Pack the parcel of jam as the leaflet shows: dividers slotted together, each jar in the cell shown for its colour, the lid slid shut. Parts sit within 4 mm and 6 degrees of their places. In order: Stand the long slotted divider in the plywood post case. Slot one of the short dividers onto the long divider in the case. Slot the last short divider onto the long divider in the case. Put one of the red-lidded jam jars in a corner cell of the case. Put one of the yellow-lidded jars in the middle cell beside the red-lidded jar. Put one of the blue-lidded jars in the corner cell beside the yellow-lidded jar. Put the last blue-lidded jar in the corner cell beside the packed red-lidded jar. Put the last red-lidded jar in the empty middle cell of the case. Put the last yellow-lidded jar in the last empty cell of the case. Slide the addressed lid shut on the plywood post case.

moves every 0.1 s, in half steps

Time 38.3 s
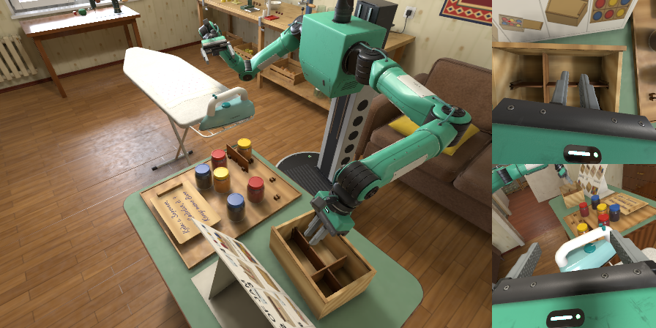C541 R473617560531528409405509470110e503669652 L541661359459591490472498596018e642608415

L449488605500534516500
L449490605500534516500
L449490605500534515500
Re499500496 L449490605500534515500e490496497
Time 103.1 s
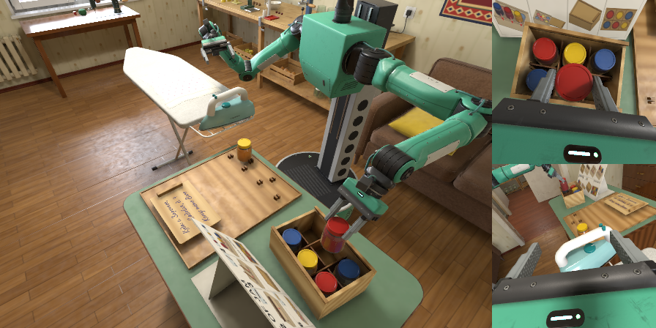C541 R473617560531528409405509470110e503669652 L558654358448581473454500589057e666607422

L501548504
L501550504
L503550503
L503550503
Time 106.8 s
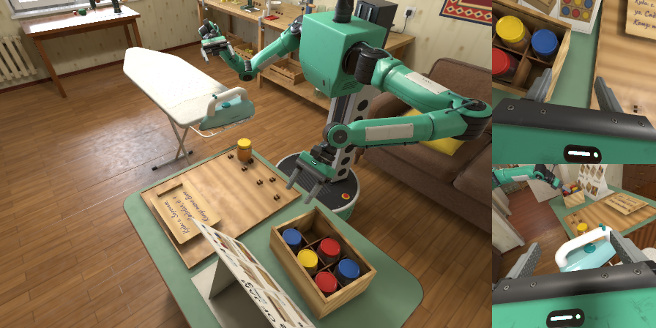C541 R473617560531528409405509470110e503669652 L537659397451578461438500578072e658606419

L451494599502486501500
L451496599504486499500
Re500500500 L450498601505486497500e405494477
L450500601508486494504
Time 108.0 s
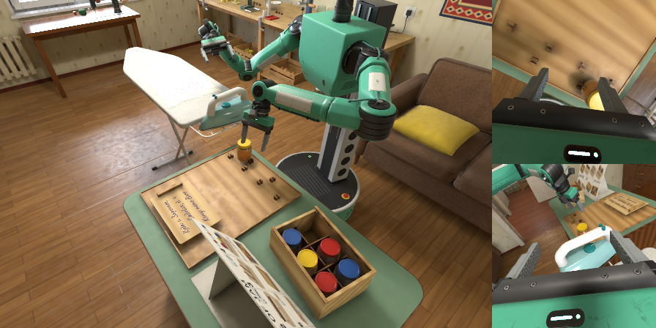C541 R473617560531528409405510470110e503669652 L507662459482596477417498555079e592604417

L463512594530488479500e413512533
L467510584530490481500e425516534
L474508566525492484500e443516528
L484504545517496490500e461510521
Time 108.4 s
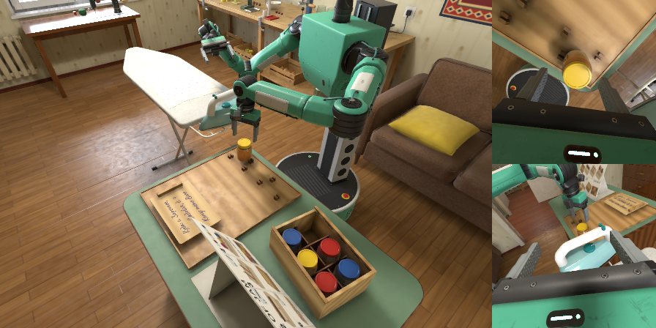C541 R473617560531528409405510470110e503669652 L499665478499600498412500547082e576607424

L494500523509498496500
hold
L502498501500500500500
L502500501
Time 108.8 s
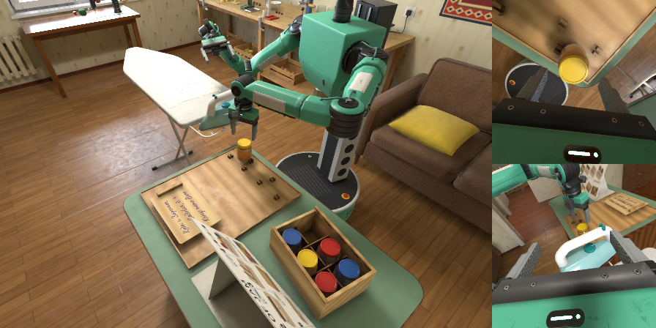C541 R473617560531528409405509470110e503669652 L498665480500600500412500547082e574607425

L502502501
L502512501
L502526501
L502536501
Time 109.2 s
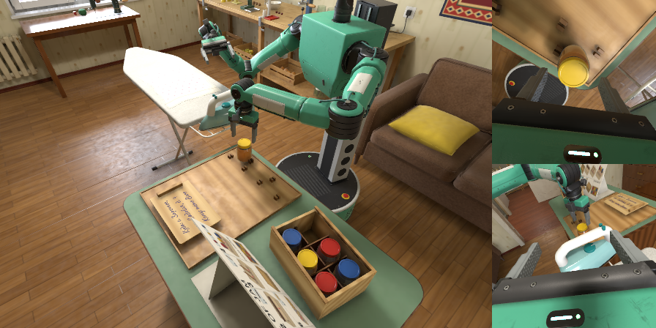C541 R473617560531528409405509470110e503669652 L498669480500600500412500547082e573609426

L502540501
L501536502
L502526501
L502514501
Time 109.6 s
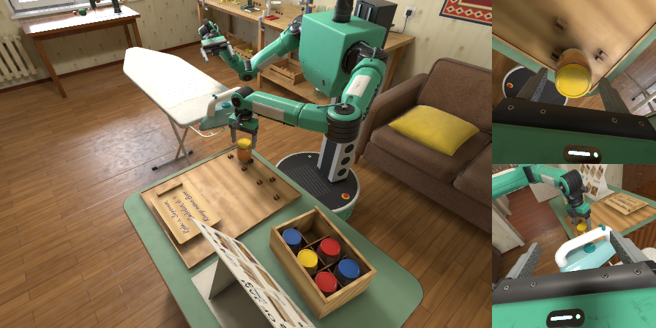C541 R473617560531528409405510470110e503669652 L498677480500600500412500547082e573613426

hold
hold
L502498501500500500462
hold
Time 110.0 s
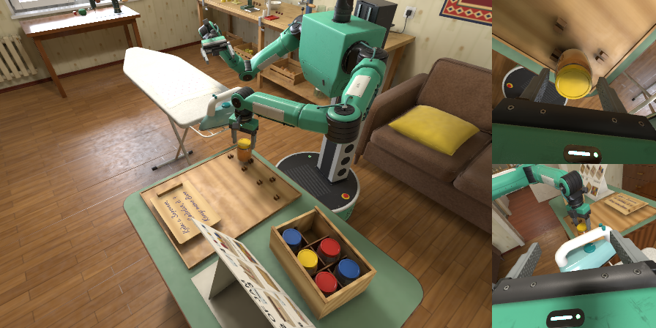C541 R473617560531528409405509470110e503669652 L498677480500600500412500547075e573613426

hold
L502498501
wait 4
L502498499
hold
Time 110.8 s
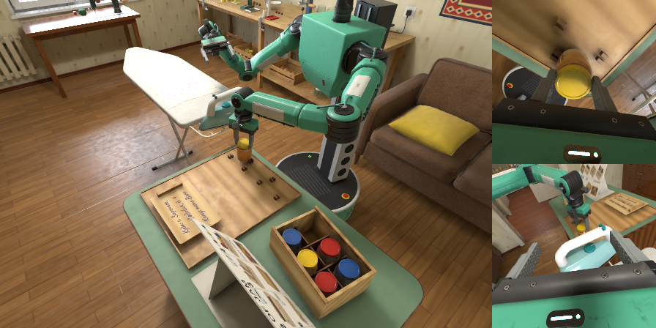C541 R473617560531528409405510470110e503669652 L498677480500600500412500547055e573613426

hold
hold
L502484499
L502464499
L506436493
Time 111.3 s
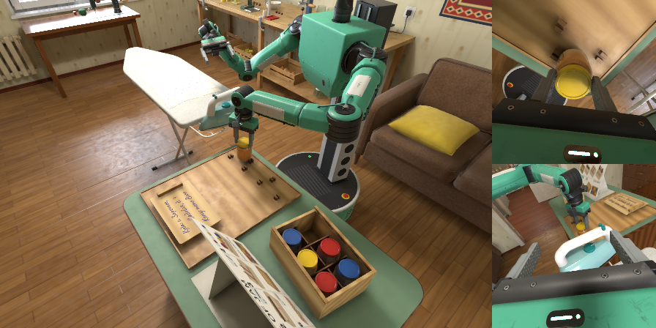C541 R473617560531528409405510470110e503669652 L498674480500600500412500547055e574612426

L512416485
L522420462499498502500
Re498500499 L533440436500496500500e552472475
L541460418500496500500e563482471
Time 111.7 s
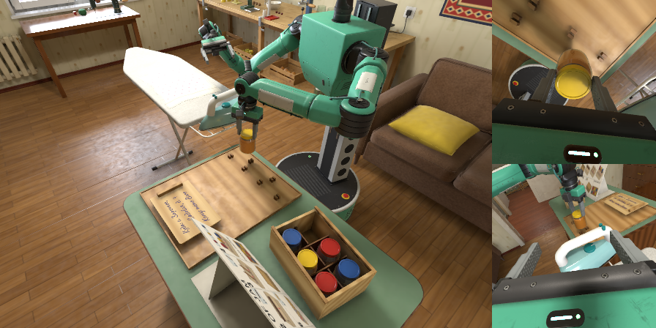C541 R473617560531528409405509470110e503669652 L502659472500600500411500546055e581605421

Re501496498 L545468410500496500500e572488471
L547472409500496500500e575488474
L549470410500496500500
L547470409498496499500
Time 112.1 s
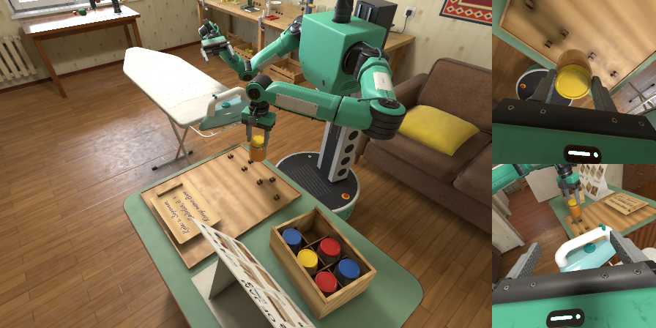C541 R473617560531528409405510470110e503669652 L512653452500600500410500543055e598603416

L547470409498494499500
L546474411
L547476407500496500500
L547480407500496500500
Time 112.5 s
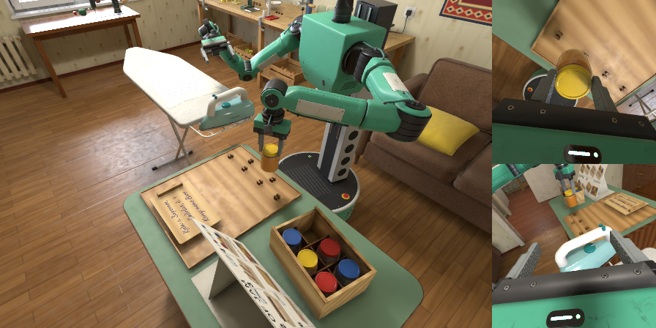C541 R473617560531528409405509470110e503669652 L522648432500600500408500540055e613602413

L547484407500494500500
L547486409498494499500
L547488407498496499500e541496501
L549492410500496500500e541498501
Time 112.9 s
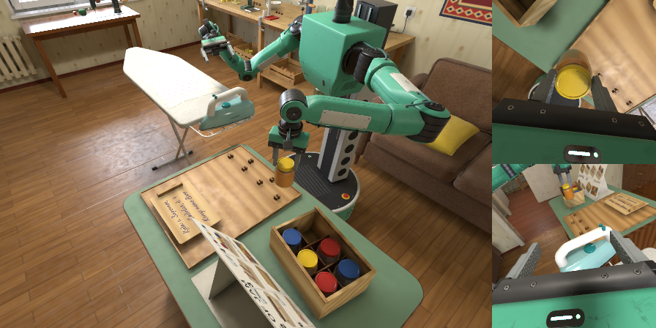C541 R473617560531528409405509470110e503669652 L532646411500600500407500537055e625603413

L549494410500496500500e537502502
L549496408498496499500e529502501
L547500409498494499500e522504502
L544502412e514504502
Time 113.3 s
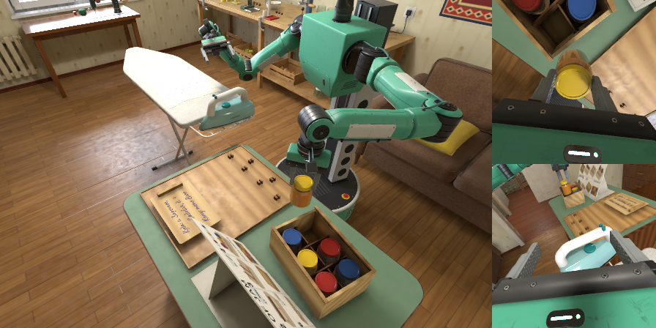C541 R473617560531528409405509470110e503669652 L543646390500600500406500533055e632603413

L542504420498496499500e510498503
L532502440e506496502
L520498464e498502499
L510496484
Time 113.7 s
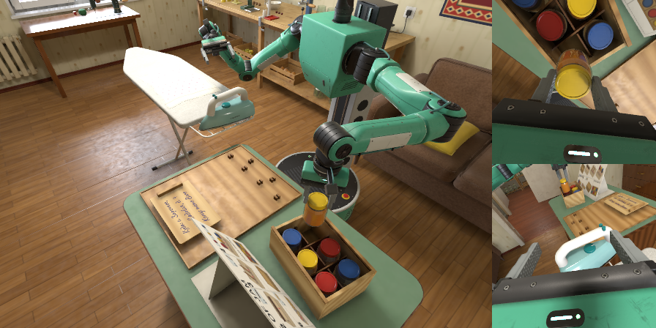C541 R473617560531528409405509470110e503669652 L550648376501600500405501532055e634603413

L502494499500498500500
L501494502
hold
hold
hold
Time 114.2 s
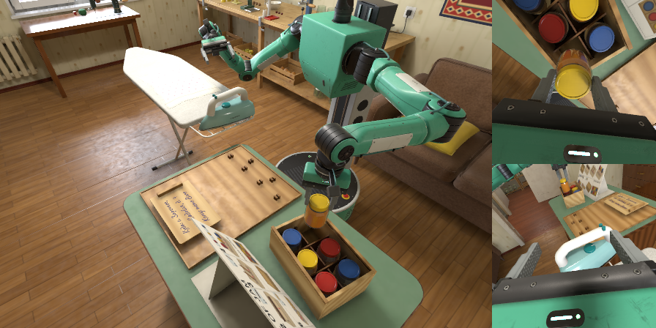C541 R473617560531528409405510470110e503669652 L550648375501600500405501531055e634603413

L500494506
hold
hold
hold
L502504501
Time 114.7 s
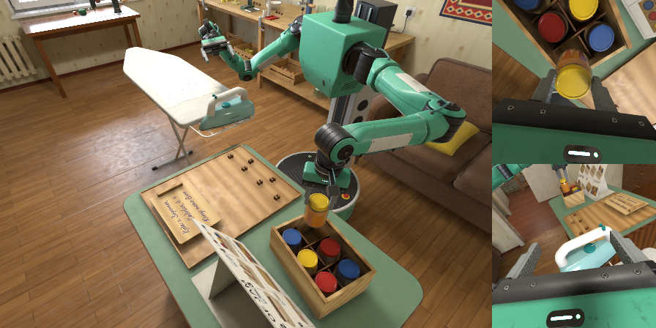C541 R473617560531528409405510470110e503669652 L550648376501600500405501531055e635603413

L504516499
L504532501499500502500
L501542502
L501548502
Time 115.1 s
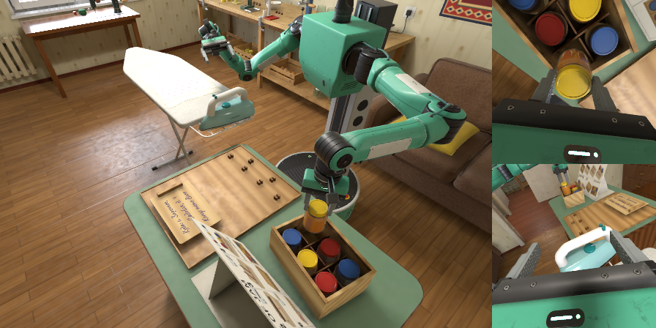C541 R473617560531528409405509470110e503669652 L550655375500600500405500531055e636605413

L501550504
L501550504
L501548502
L501544502
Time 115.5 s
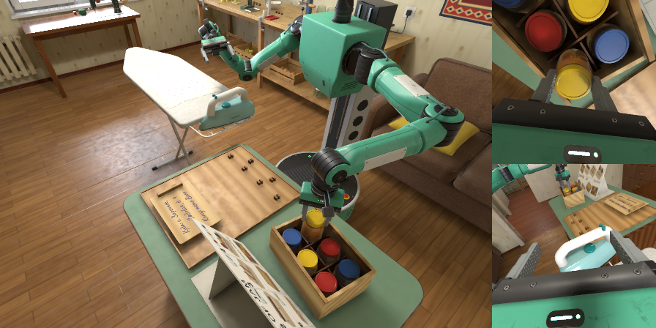C541 R473617560531528409405510470110e503669652 L550667375500600500405500531055e636607413

L501538502
L501530502
L501520502
L501516504
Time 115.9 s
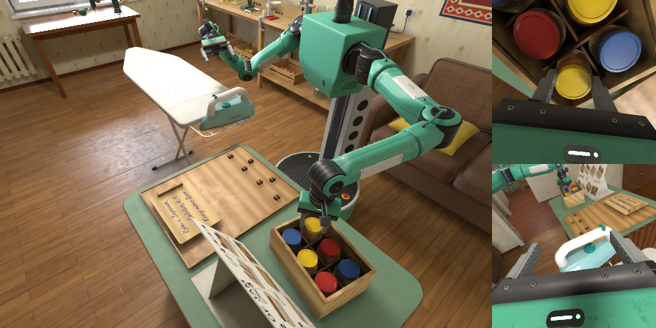C541 R473617560531528409405510470110e503669652 L550676375500600500405500531055e635609413

L501512502
L501504502
hold
hold
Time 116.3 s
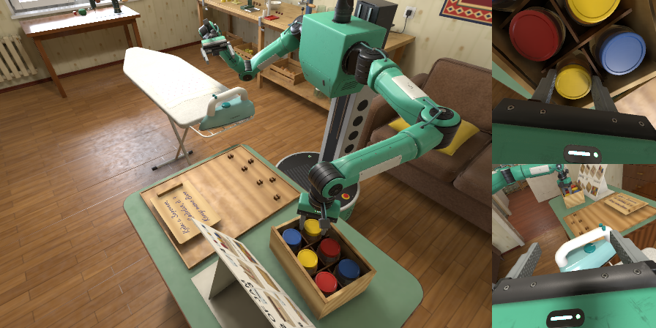C541 R473617560531528409405509470110e503669652 L550677375500600500405500531055e635609413

L501500502500500500510
L501500502500500500506
hold
hold
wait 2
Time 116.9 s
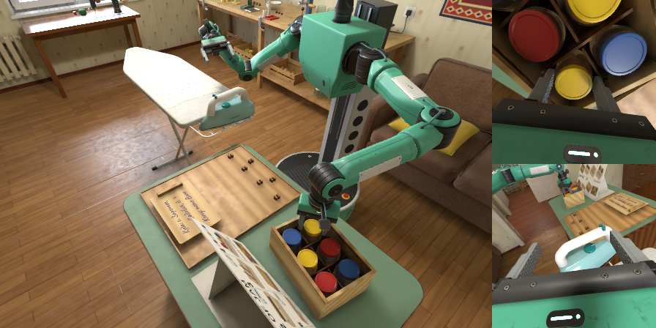C541 R473617560531528409405510470110e503669652 L550678375500600500405500531061e635609413

L501482502
L499464502
L495440505498502501500
L485426510495502503500
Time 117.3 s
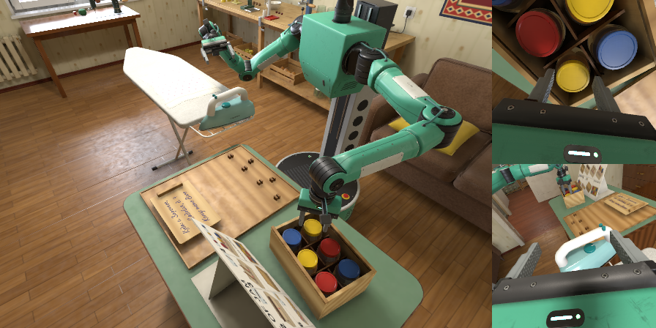C541 R473617560531528409405509470110e503669652 L549671375499600499405499531061e635608413

L461436523488506505500e483486495
L434458532483510508497e469488494
L415476539478512511500e457492497
L405486545476512514500
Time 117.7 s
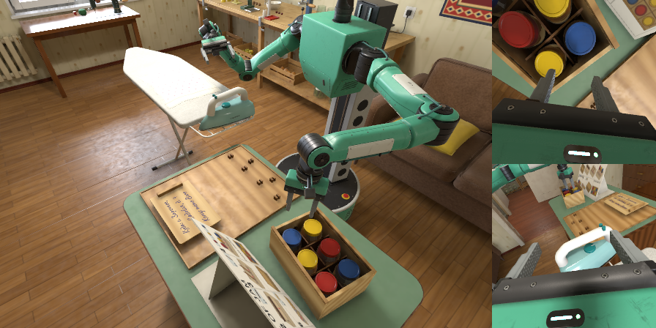C541 R473617560531528409405510470110e503669652 L537661381493599488407498538058e630606413

L403488547476514514500
L405488547476514514500
L405488547476514514500
L403490547476514514497
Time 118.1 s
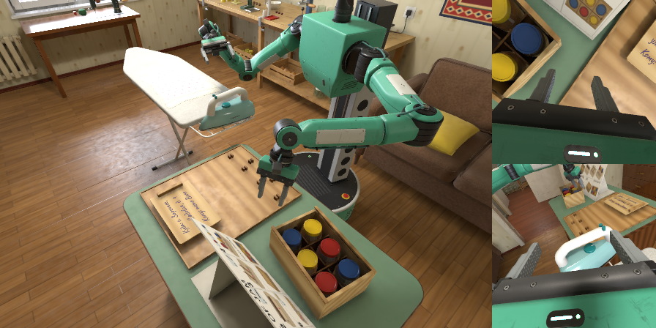C541 R473617560531528409405510470110e503669652 L515659391481594471412497547058e619606413

L403492547476514514500
L404494549478514513500e428500508
L404496549480514511500e420500514
L402498549482514512500e421504516
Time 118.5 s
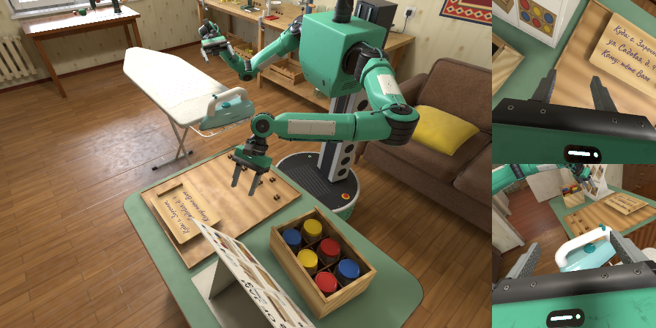C541 R473617560531528409405510470110e503669652 L493658401469586459418498557055e603606414

L406504550483514510500
L406508550485514510497
L406512550487514509500
L409516548490514508500
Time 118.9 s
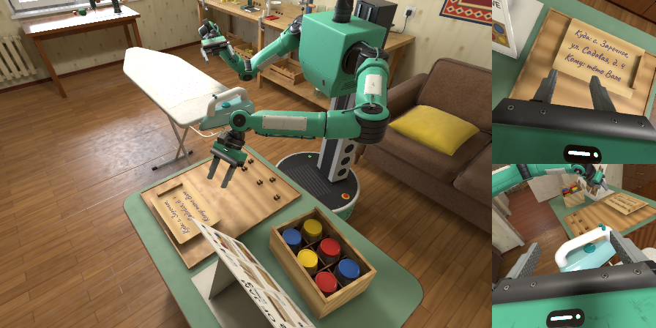C541 R473617560531528409405509470110e503669652 L475660410460579454424499565052e586609419

L410518549492514508500
L410522551492514506500e421512541
L410526549495514505500
L413528547497514503500
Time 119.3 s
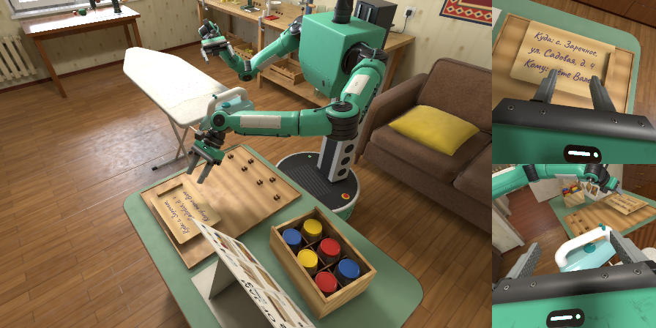C541 R473617560531528409405510470110e503670652 L452666421451574454432500573052e570612428

L415532548498514501500
L424530544498512501500
L443522535499508502500
L466514520499506502500
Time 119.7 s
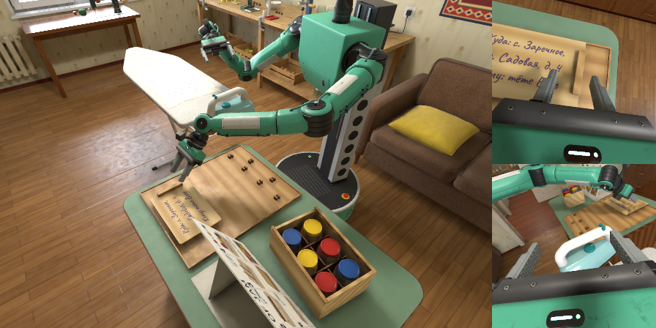C541 R473617560531528409405510470110e503670652 L435673431447573458439500579052e556616439

L486504507
hold
hold
hold
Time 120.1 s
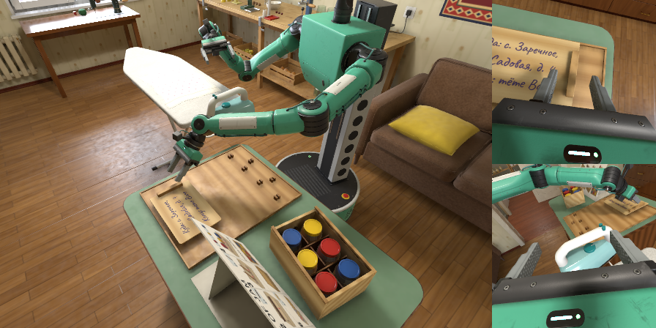C541 R473617560531528409405509470110e503670652 L433674432446573459440500580052e554617440

L502498501
hold
L502498499
hold
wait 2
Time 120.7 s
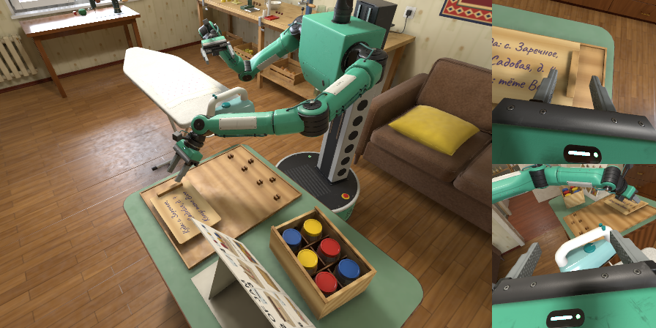C541 R473617560531528409405510470110e503670652 L433674431446573459440500580052e554617440

L499508498
L493520494
L488532491
L484536490
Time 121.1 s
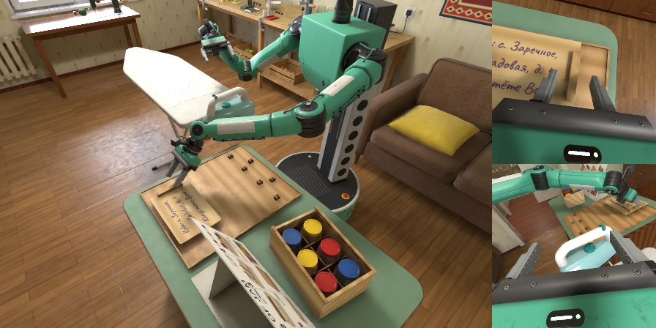C541 R473617560531528409405510470110e503670652 L431679430446573459440500580052e552620442

L486534490
L489530493
L494524492
L495518495
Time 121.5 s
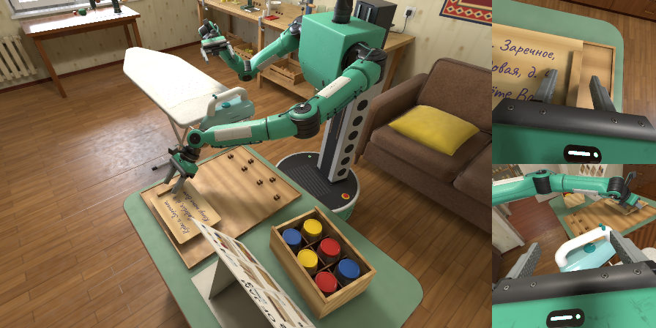C541 R473617560531528409405509470110e503670652 L428686428446573459440500580052e549624447

L499510498
L502502501
hold
L504498501500500500460
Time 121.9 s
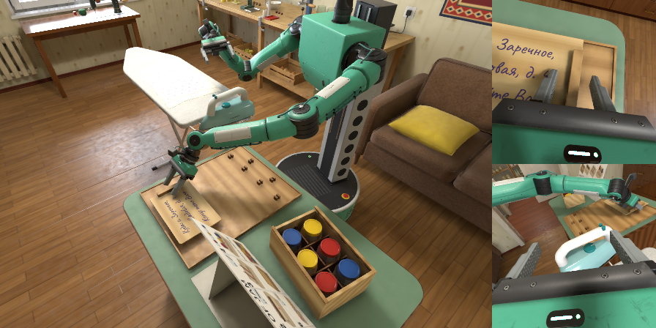C541 R473617560531528409405509470110e503670652 L427687428445573459440500580052e549625448

L502498501500500500460
L502498501500500500467
hold
hold
hold
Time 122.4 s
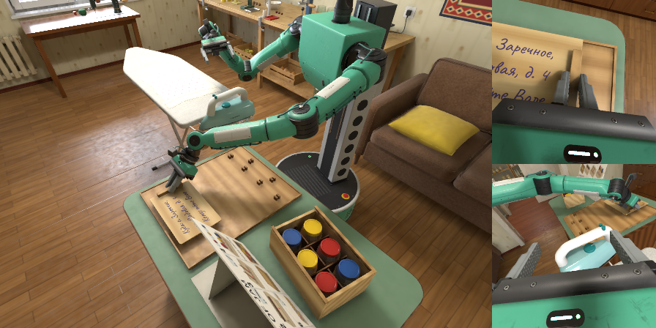C541 R473617560531528409405510470110e503670652 L427687428446573459440500580015e549625448

L504482501
L506464500
L516444500
L532434504
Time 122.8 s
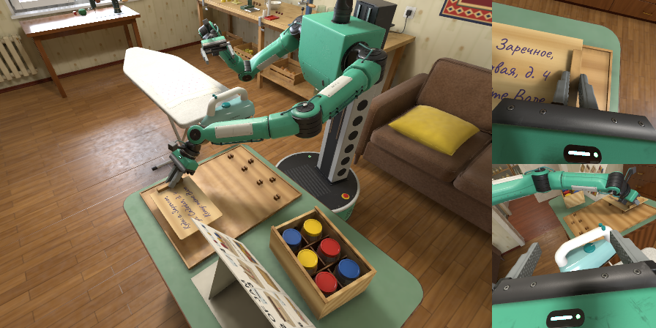C541 R473617560531528409405510470110e503670652 L430679428445573459440500580015e551621445

L561440506e547464448
L587458509500502500500e571468434
L599466508
L603470509
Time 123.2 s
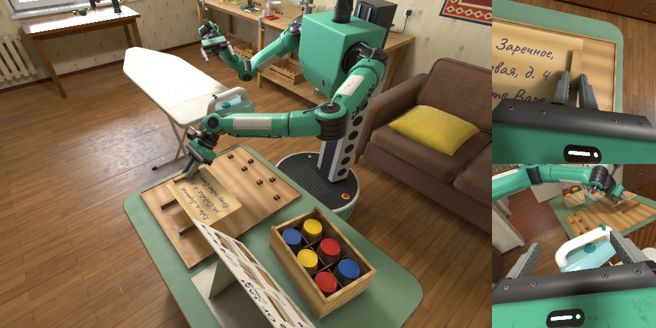C541 R473617560531528409405509470110e503669652 L448670429445573459440500580015e565614431

L603472511
L605476511
L605482509e581488461
L607486510e582488466
